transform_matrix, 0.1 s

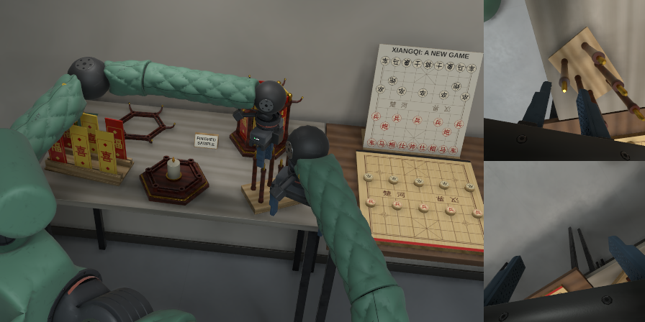R 498 -434 300, 0 -1 -100, 0 100 -1, 110. L 778 -201 185, 0 0 -100, 100 0 0, 34. Base. Camera -432 -790 1256, 68 37 -63, 51 -86 4
right matrix: -1.000 0.000 -0.003 0.498 0.000 1.000 -0.005 -0.434 0.003 -0.005 -1.000 0.300; gripper: 0.110
left matrix: 0.000 1.000 -0.002 0.778 1.000 0.000 -0.001 -0.201 -0.001 -0.002 -1.000 0.185; gripper: 0.034
base: 0.000 0.000 0.000

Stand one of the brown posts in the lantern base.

left matrix: 0.001 1.000 -0.002 0.779 1.000 -0.001 0.001 -0.202 0.001 -0.002 -1.000 0.164
